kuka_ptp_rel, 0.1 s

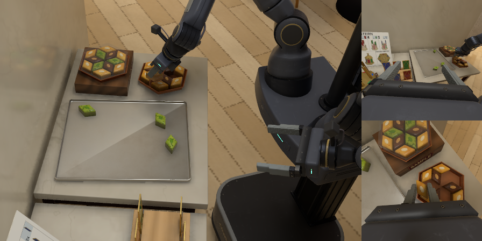R joints 28 37 32 115 86 -55 115, 484 -309 83, 34 -37 -87, -74 -67 0, 29. L joints 44 -12 -1 135 72 63 49, 367 257 304, 76 -57 -29, -60 -80 2, 110. Torso joints 534. Base. Camera 806 818 1104, -25 -63 -73, -95 30 6

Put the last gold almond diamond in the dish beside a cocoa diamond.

R: PTP_REL {A1 2.67, A2 -2.20, A3 -0.85, A4 1.69, A5 -0.56, A6 1.92, A7 0.24}
R: GRIP(27.9)
